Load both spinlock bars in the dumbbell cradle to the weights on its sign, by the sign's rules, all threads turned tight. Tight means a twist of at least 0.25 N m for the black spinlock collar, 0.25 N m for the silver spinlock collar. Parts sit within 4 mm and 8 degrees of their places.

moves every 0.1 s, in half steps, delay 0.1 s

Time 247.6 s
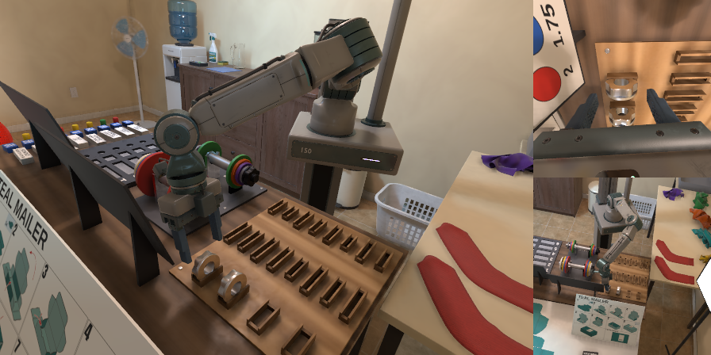C528 R476602364516598487560500580072e541510405

hold
R500500500500500500500
R500498500
hold
R500504500
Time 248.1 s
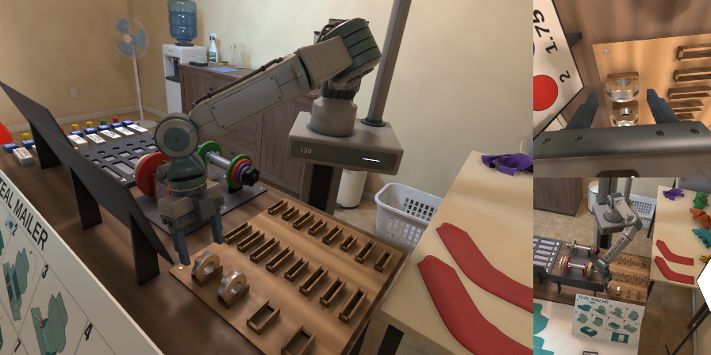C528 R476602364516598486564501577072e541510405

R503530497
R507554496
R507550496
R505532497
R502516498
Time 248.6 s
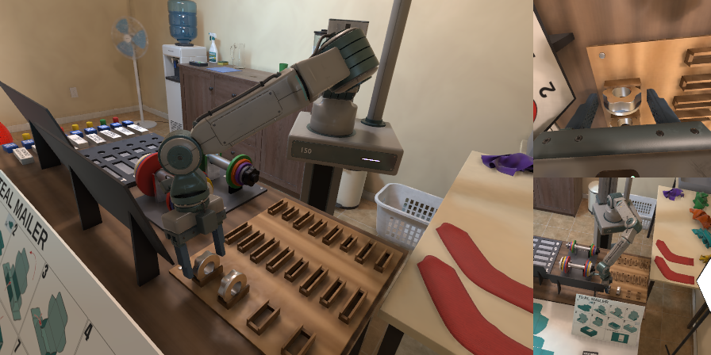C528 R477611363516598486563500577072e540515403

hold
hold
R502498500500500500460
R502498500500500500460
R500500500500500500460
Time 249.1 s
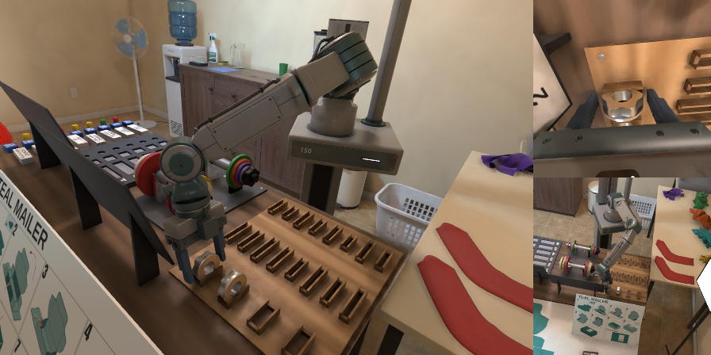C528 R478613363516598486563501577072e540516403

R500500500500500500490
R498494500500500500490e506502499
R498472500500500500490
R495444505
R488416517498500502500
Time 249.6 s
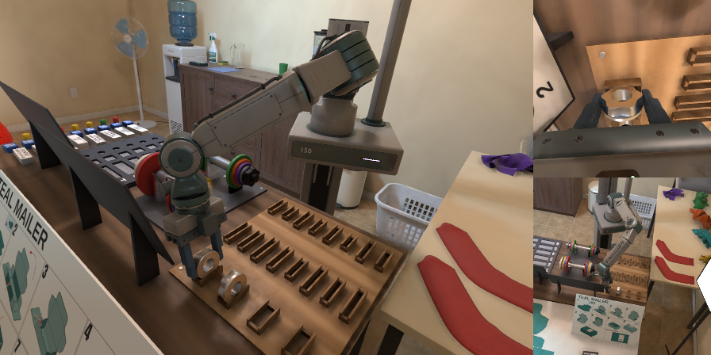C528 R477609363516598486563500577057e540515403

R478406530499500504500e508442517
R466410547499500504500e500448518
R457424561498500502500
R447440574497500503500
R443452581497500503500
